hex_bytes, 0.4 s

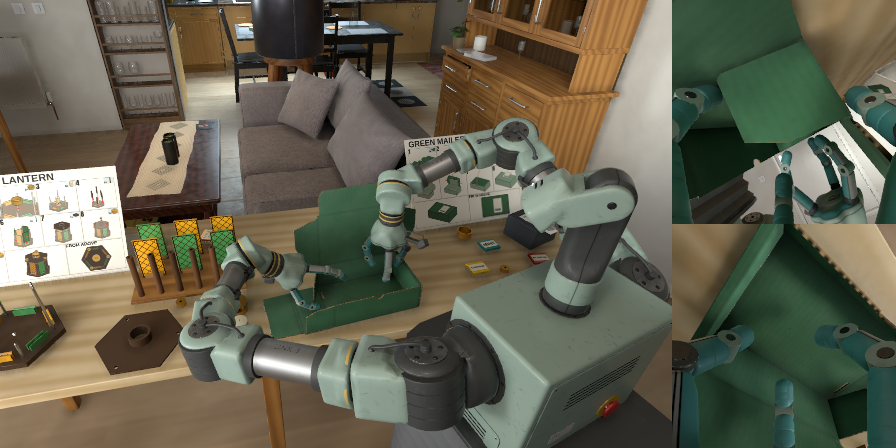R 137 713 859, -1 100 2, -89 0 -46, 58, tips 0 -37 147, 32 19 147, -32 19 147. L -21 742 831, 76 59 28, -30 -7 95, 111, tips 0 63 147, 55 -32 147, -54 -32 147. Base. Camera 1605, 1 56 83, 100 -1 0

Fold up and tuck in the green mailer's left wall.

7EB815B2F7F58288E8966800800800800800800800800800800800800800800800193800800800800800800800800800800800800
